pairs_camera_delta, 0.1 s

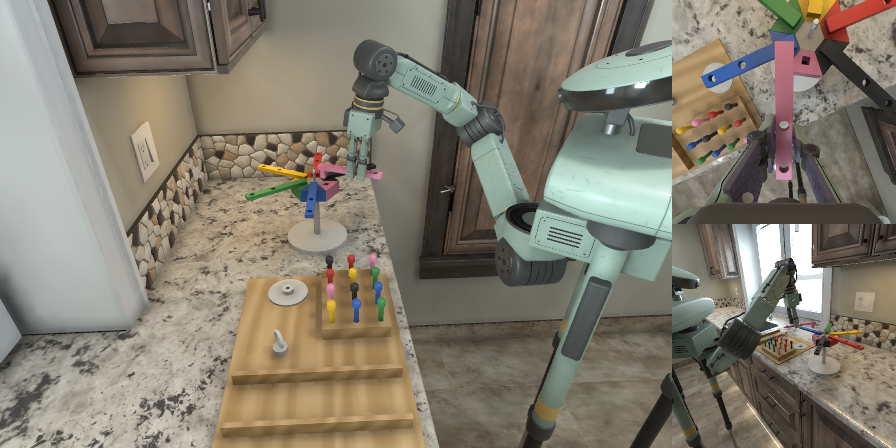R 53 -128 978, -11 82 56, 40 -48 78, 19. Base. Camera 654, -2 -85 -52

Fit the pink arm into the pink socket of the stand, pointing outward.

position x=-2 y=+5 z=+29 rotation rx=+0.6 ry=+5.1 rz=+3.1 grip=-9
